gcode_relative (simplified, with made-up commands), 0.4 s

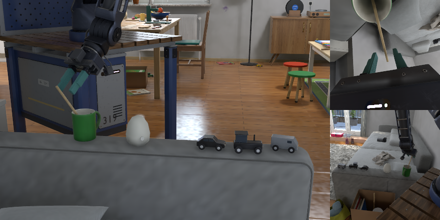R 555 -483 170, 10 -74 -67, 99 14 0, 44. Camera 1593 -1133 444, -68 68 -28, 71 70 0

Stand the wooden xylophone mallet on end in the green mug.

G91 G1 X-3.9 Y26.5 Z34.6
